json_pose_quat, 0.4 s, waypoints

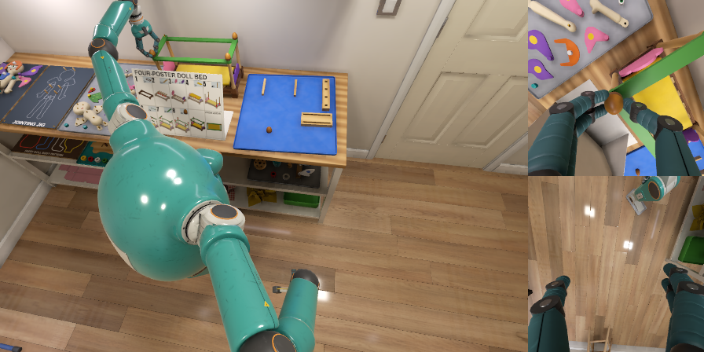R 112 -456 64, 1 1 -100, 64 77 1, 126, tips 0 -75 146, 12 74 147, -12 74 147. L 336 750 248, 1 -1 -100, 100 5 1, 17, tips 0 17 145, 12 -17 146, -12 -18 146. Base. Camera -9 -498 1024, 30 41 -86, 74 -67 -5
{"right": {"position": [0.112, -0.456, 0.064], "rotation": [0.001, 0.342, 0.940, 0.005], "gripper": 0.126, "thumb": [0.000, -0.075, 0.146], "index": [0.012, 0.074, 0.147], "middle": [-0.012, 0.074, 0.147]}, "left": {"position": [0.336, 0.750, 0.248], "rotation": [0.006, 0.688, 0.726, 0.001], "gripper": 0.017, "thumb": [0.000, 0.017, 0.145], "index": [0.012, -0.017, 0.146], "middle": [-0.012, -0.018, 0.146]}, "base": [0.000, 0.000, 0.000]}

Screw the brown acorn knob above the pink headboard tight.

{"left": {"position": [0.334, 0.748, 0.248], "rotation": [0.008, 0.942, 0.336, 0.005], "gripper": 0.002, "thumb": [0.000, 0.003, 0.140], "index": [0.012, -0.007, 0.143], "middle": [-0.012, -0.006, 0.142]}}
